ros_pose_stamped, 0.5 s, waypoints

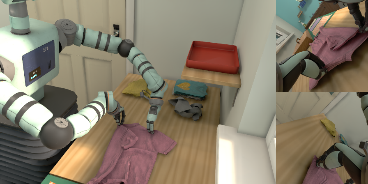R 397 104 36, 11 -2 -99, 14 99 0, 0, tips 12 34 105, 17 38 104, 3 40 105. L 553 102 35, 9 0 -100, -4 100 0, 0, tips 14 -37 102, 18 -49 104, 4 -48 104. Base. Camera 719 -689 723, -24 82 -52, 95 30 2
right_pose: {position: {x: 0.3969, y: 0.1039, z: 0.0360}, orientation: {x: 0.071, y: 0.996, z: -0.004, w: 0.053}}
right_gripper: {position: 0.0000}
right_thumb: {thumb_x: 0.0115, thumb_y: 0.0344, thumb_z: 0.1050}
right_index: {index_x: 0.0174, index_y: 0.0381, index_z: 0.1040}
right_middle: {middle_x: 0.0032, middle_y: 0.0403, middle_z: 0.1053}
left_pose: {position: {x: 0.5528, y: 0.1022, z: 0.0355}, orientation: {x: -0.018, y: 0.999, z: 0.000, w: 0.045}}
left_gripper: {position: 0.0000}
left_thumb: {thumb_x: 0.0144, thumb_y: -0.0368, thumb_z: 0.1023}
left_index: {index_x: 0.0176, index_y: -0.0487, index_z: 0.1044}
left_middle: {middle_x: 0.0040, middle_y: -0.0481, middle_z: 0.1038}
base: {forward: 0.0000, left: 0.0000, turn_left: 0.000}

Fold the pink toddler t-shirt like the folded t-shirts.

right_pose: {position: {x: 0.3973, y: 0.1044, z: 0.0428}, orientation: {x: 0.071, y: 0.996, z: -0.004, w: 0.053}}
right_thumb: {thumb_x: 0.0150, thumb_y: 0.0553, thumb_z: 0.0962}
right_index: {index_x: 0.0157, index_y: 0.0263, index_z: 0.0985}
right_middle: {middle_x: 0.0040, middle_y: 0.0336, middle_z: 0.1018}
left_pose: {position: {x: 0.5533, y: 0.1011, z: 0.0423}, orientation: {x: -0.018, y: 0.999, z: 0.000, w: 0.045}}
left_thumb: {thumb_x: 0.0149, thumb_y: -0.0488, thumb_z: 0.0973}
left_index: {index_x: 0.0169, index_y: -0.0377, index_z: 0.1003}
left_middle: {middle_x: 0.0037, middle_y: -0.0437, middle_z: 0.1024}
base: {forward: -0.0001, left: -0.0001, turn_left: 0.000}
